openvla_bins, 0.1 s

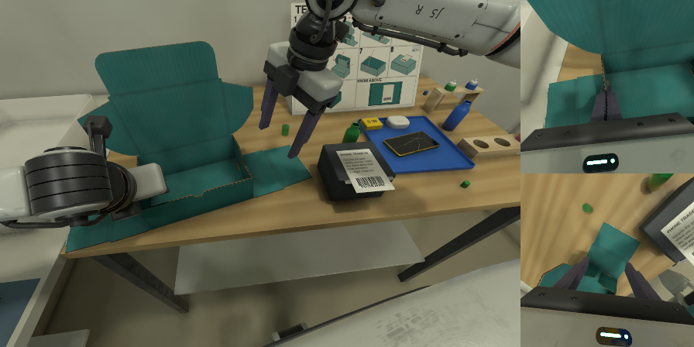R 40 -79 465, -18 58 79, 62 70 -37, 87. L -247 42 472, -21 12 97, 93 -27 23, 3. Base. Head -17 49. Camera 401, 0 -66 -75

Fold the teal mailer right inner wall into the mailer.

136 126 134 128 111 102 93 128 128 128 128 128 128 0 128 128 128 128 128
